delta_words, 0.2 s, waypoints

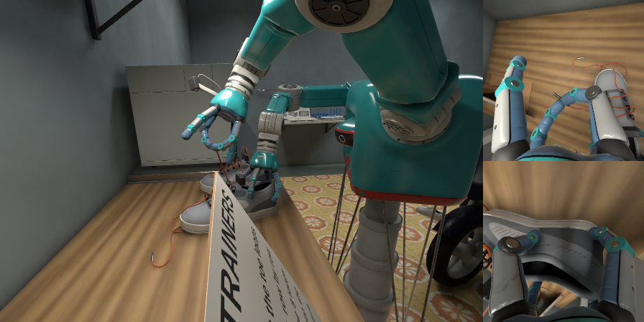R 42 306 628, -20 92 -34, 89 3 -46, 84, tips 0 -51 123, 55 0 123, 0 46 123, -58 0 123. L -67 122 469, -44 82 -37, -78 -13 62, 0, tips 0 6 111, 74 0 123, 0 -7 111, -73 0 123. Base. Camera 364, -1 30 95, 100 3 0

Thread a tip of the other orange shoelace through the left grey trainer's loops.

R down 3 tipaway 0 close 15t501533493i453498487m512457485r535498497 L right 35 down 35 away 5 tipaway 6 cw 15 tipright 14t500491493i500500500m500515488r499500500 B500500500
